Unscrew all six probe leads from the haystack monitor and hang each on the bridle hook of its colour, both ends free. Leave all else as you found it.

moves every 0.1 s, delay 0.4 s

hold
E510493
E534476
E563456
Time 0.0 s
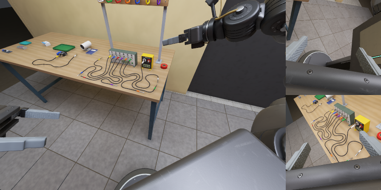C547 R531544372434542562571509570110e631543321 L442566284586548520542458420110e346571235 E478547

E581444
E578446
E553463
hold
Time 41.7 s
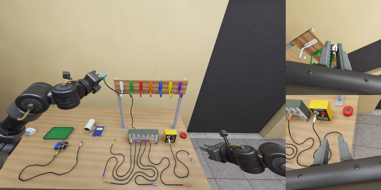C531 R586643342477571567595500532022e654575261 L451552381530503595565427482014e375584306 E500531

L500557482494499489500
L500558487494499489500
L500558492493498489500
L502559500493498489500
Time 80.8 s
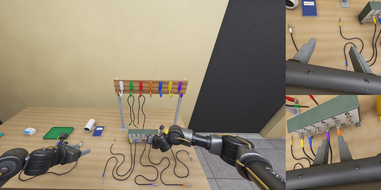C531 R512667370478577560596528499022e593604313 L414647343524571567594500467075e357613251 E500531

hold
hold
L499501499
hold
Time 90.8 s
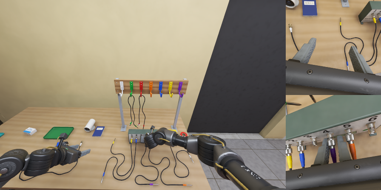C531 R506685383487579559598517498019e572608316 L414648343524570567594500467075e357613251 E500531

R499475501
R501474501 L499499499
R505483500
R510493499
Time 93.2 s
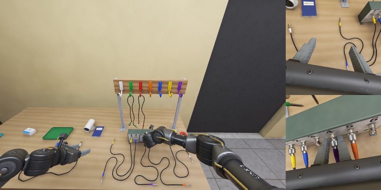C531 R504681383488580559599517498019e570607316 L414648343524571567594500466075e357613251 E500531

R500525500
R497519500 L501500501
R492509500500501500500
R491497500
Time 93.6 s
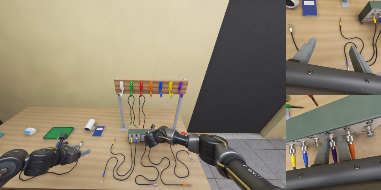C531 R506682383487580559598517498019e573607316 L414648343524570567594500466075e357613251 E500531

R494486499
R498479500
R500475500
R503480500
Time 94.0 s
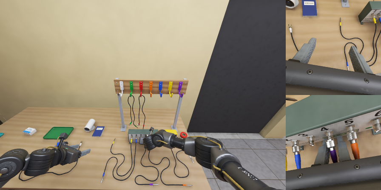C531 R504688383487580559598517498018e569609315 L414648343524571567594500467075e357613251 E500531

R508490499
R509503499
R506514500
R501520500
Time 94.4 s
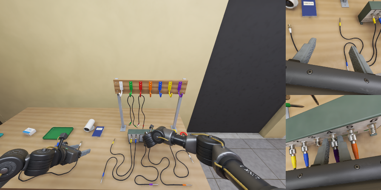C531 R504681383488580559599517497019e570607316 L414648343524571567594500466075e357613251 E500531

R500524500
R497519500
R492510500
R491497499
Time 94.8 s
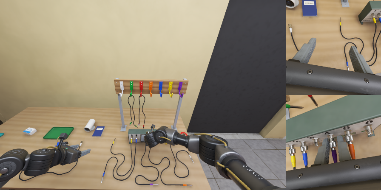C531 R506682383487580559598518498019e573607316 L414648343524570567594500467075e357613251 E500531

R494486499
R498481500
R498483500
R499489500
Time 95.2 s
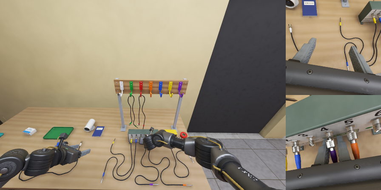C531 R504688383487580559598517498018e569610315 L414648343524571567594500467075e357613251 E500531

R502495500
R503498500
hold
hold
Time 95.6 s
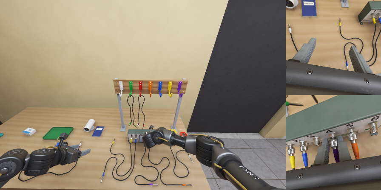C531 R504682383488580559599517497019e569608316 L414648343524571567594500467075e357613251 E500531

hold
R501500500500500500482
hold
hold
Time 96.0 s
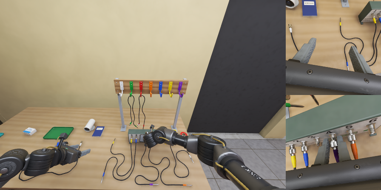C531 R505682383487580559598517498018e572608316 L414648343524570567594500466075e357613251 E500531

R499500500
R500500498
R500500495
R500500494
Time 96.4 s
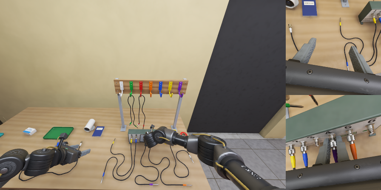C531 R505682383487580559598517498015e572607316 L414648343524571567594500467075e357613251 E500531

hold
R500500498
hold
R500500500
R500499499
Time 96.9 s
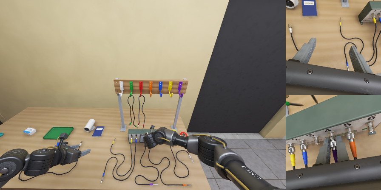C531 R505682381487580559598517498014e572608316 L414648343524571567594500467075e357613250 E500531

R500499493
R500497484500499500500
R499483476501493499500
R499466472502488498500
R498450477503484498500
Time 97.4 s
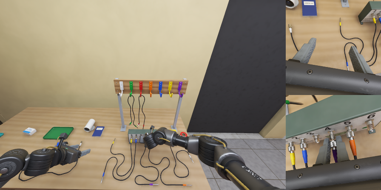C531 R505682381487580559598517498014e573608316 L414648343524571567594500467075e357613251 E500531

R498443485503483499500
R497439494504484500500
R497438499505486501500
R497438502506488503500
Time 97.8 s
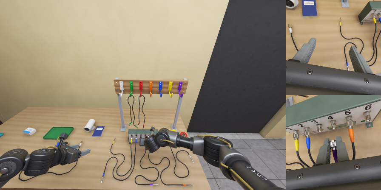C531 R505675373484579559599516506014e579607315 L414648343524570567594500466075e357613251 E500531

R497437503507489505500
R498437504508489506500e521470504
R498436505509490507500e522471502
R497435506510490508500e522474500
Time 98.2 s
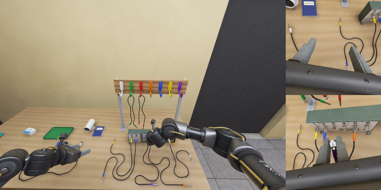C531 R504653369472575559595515527014e587597319 L414648343524570567594500466075e357613251 E500531

R497436506510491508500
R497437506510492509500
R498437506510493509500
R499437506510493509500
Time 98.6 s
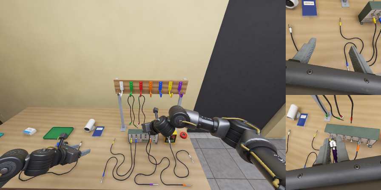C531 R502628370458567562589518542014e595586320 L414648343524570567594500466075e357613251 E500531

R499436507509494510500
R500436507509495510500
R500438506508497509500
R501441506507498509500
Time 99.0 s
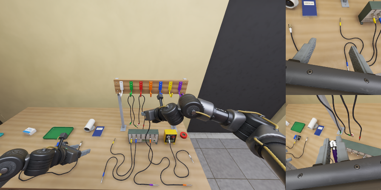C531 R502603372444552564582521554014e602577319 L414648343524570567594500466075e357613251 E500531

R501444506505499509500
R501449506504500508500e504479501
R502451506503501508500e502479501
R503451506503501508500
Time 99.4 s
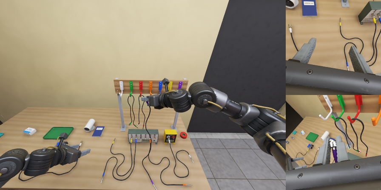C531 R501579375434537566575523562014e607571319 L414648343524570567594500466075e357613251 E500531

R503451507503502508500
R504451507503502508500
R505452508503503508500
R506452508503503508500
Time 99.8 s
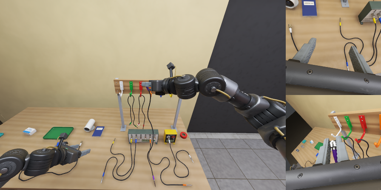C531 R502558377430525567572527564014e608563319 L414648343524571567594500466075e357613251 E500531

R508452509504504508500
R511455508504504508500
R514458508504504507500
R518461507503504506500
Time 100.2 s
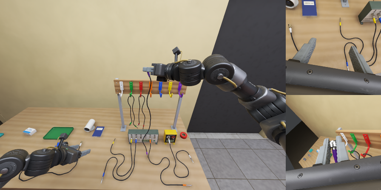C531 R504539380430515570570533563014e607557319 L414648343524571567594500467075e357613250 E500531

R523462507503504506500
R527465506503505505500
R529468506503505505500
R529473505502505505500
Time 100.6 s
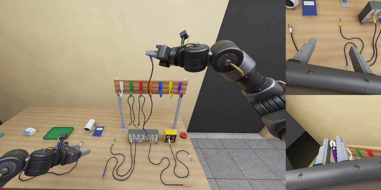C531 R507522384433504574570537562014e607551319 L414648343524570567594500467075e357613250 E500531

R529478505501505504500
R528483504501505503500
R527487503501505502500
R526490502501504501500
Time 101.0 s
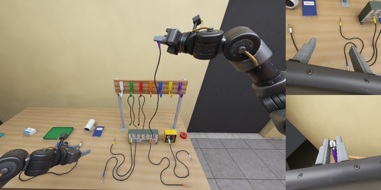C531 R517508386437497578571539559014e610546317 L414648343524570567594500467075e357613250 E500531

R526491501501505501500
R526494501501505501500
R524497501501506501500
R520499501500506500500
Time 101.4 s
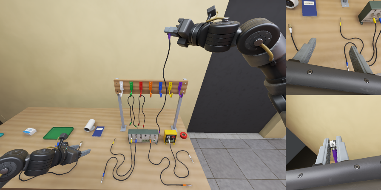C531 R528501388442493581572542555014e614544314 L414648343524570567594500466075e357613250 E500531

R516500501500506500500
R515500501500506500500
R514500500500506500500
R510499499
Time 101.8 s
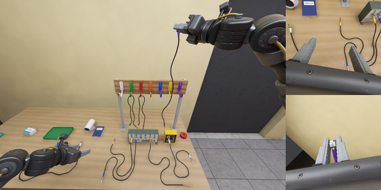C531 R538498388448491585576542550014e619544311 L414648343524570567594500466075e357613250 E500531

hold
hold
hold
hold
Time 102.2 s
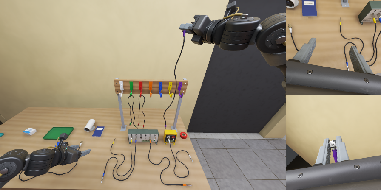C531 R544498388455491589579542544014e621544309 L414648343524571567594500466075e357613250 E500531

hold
hold
hold
hold
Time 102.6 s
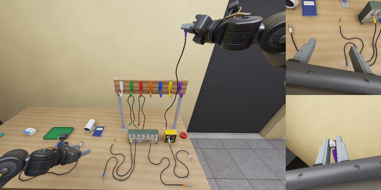C531 R545498388456491590580542543014e622543308 L414648343524571567594500467075e357613250 E500531

hold
hold
hold
R500500500
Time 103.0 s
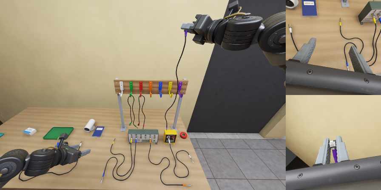C531 R545498388456491590580542543014e622543308 L414648343524570567594500467075e357613250 E500531

hold
hold
hold
hold
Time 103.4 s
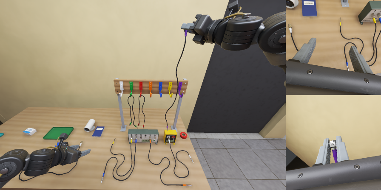C531 R545498388456491590580542543014e622543308 L414648343524571567594500467075e357613250 E500531

hold
hold
hold
hold
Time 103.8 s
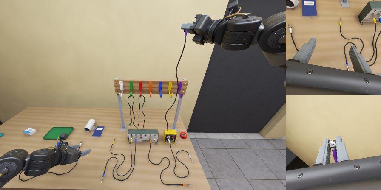C531 R545498388456491590580542543014e622543308 L414648343524571567594500467075e357613250 E500531

hold
hold
hold
R508500514
R515500528
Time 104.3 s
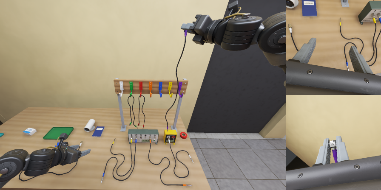C531 R545498388456491590580542543014e622543308 L414648343524571567594500467075e357613250 E500531

R518500538e496502503
R516501541
R511500542 L500500500
R506499543
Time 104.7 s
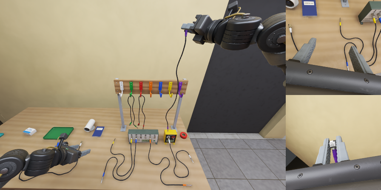C531 R547498392456491590580542543014e622544309 L414648343524570567594500467075e357613251 E500531

R503499544
R505500544
R515501541500502500500
R528505535500503500500
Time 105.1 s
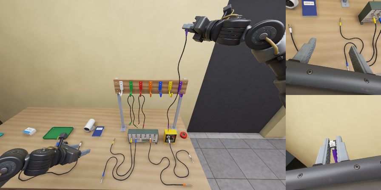C531 R552497405456492589580542543014e618544311 L414647343524571567594500467075e357612251 E500531

R541513525500506499500
R549523516499509499500
R551531509498510501500
R547537506497508503500
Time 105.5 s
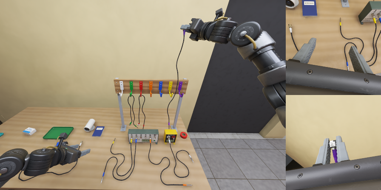C531 R557498424457492590580542542014e610541316 L414648343524571567594500467075e357612251 E500531

R542542504496507504500
R537546502495506505500
R532549499494505505500
R527548497494504506500
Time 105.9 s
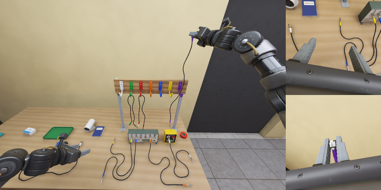C531 R575507430467493594584543533014e612544315 L414647343524570567594500466075e357612251 E500531

R517532497496502504500
hold
R500501500
hold
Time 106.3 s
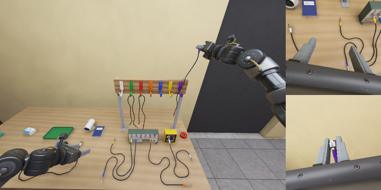C531 R589525431475498597583550523014e621555310 L414647343524571567594500466075e357612251 E500531

hold
hold
hold
R502499499
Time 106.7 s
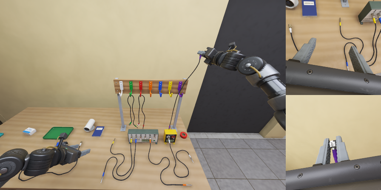C531 R592531430476500597582553521014e623559308 L414647343524571567594500467075e357612251 E500531

R501499499
hold
hold
hold
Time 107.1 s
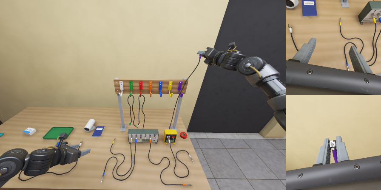C531 R592531430476500597582553521014e623559309 L414647343524571567594500467075e357613251 E500531

hold
hold
hold
hold
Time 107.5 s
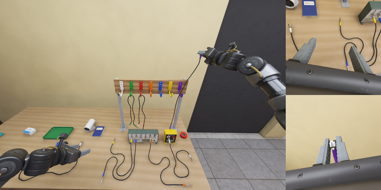C531 R592531430476500597582553521014e624559308 L414647343524570567594500467075e357613251 E500531

hold
hold
hold
hold
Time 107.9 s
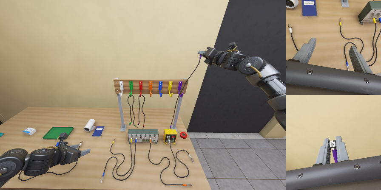C531 R592531430476500597582553521014e624559308 L414647343524571567594500467075e357613251 E500531

hold
hold
hold
R501502477499501502500
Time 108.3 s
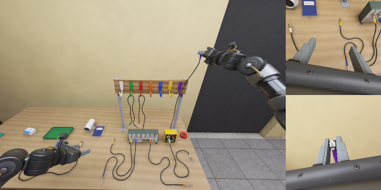C531 R592531430476500597582553521014e624559308 L414647343524571567594500467075e357613251 E500531

R502505455498501504500
R504508440498502505500
R504510440498501506500
R503515442498501506500
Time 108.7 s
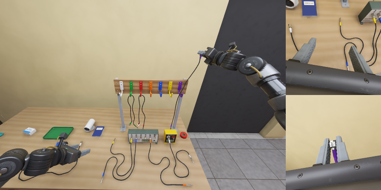C531 R592531430476500597582553521014e624559308 L414647343524571567594500467075e357613251 E500531

R501519445498501507500
R500524447497502507500
R501527448497502509500e527503455
R502531450496502510500e523501456
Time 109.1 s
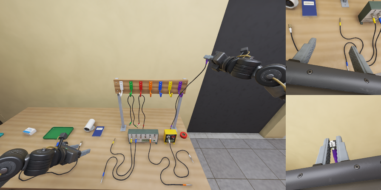C531 R593535408478500598579559517014e636565296 L414647343524570567594500466075e357613251 E500531

R502536451496502511500
R501542457495502511500
R500547464495502512500
R500552470495502512500
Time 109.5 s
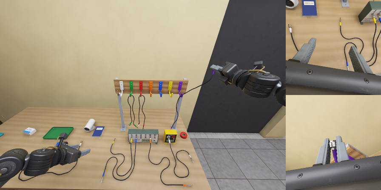C531 R594544387481502598572568513014e647569279 L414648343524571567594500466075e357613251 E500531

R500554474496502511500
R500556478496502511500
R500557482495502512500
R500558487495501512500
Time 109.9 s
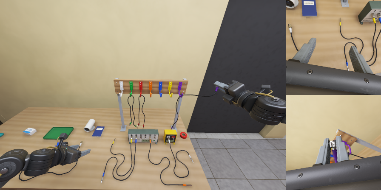C531 R594561371483505599561579506014e654570263 L414648343524570567594500466075e357613251 E500531

R499560493495501512500
R498559501495501512500
R495559509494501513500e490532509
R493557516493500513500e487531514
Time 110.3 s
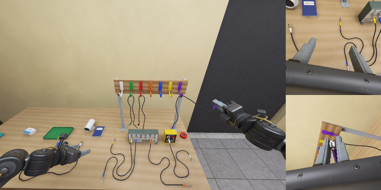C531 R594583363485509598548588500014e656575254 L414648343524570567594500466075e357613251 E500531

R491555521493499512500e485531517
R489553524493499512500
R488552526493499512500
R487549527493499511500
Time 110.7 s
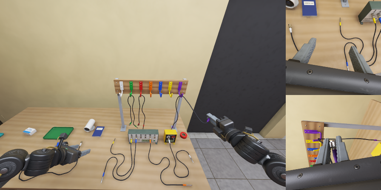C531 R592606364484513598532594493014e653586254 L414648343524570567594500467075e357613251 E500531

R488546527492499511500
R487541528492499510500
R487537529493499509500
R486535530493500509500
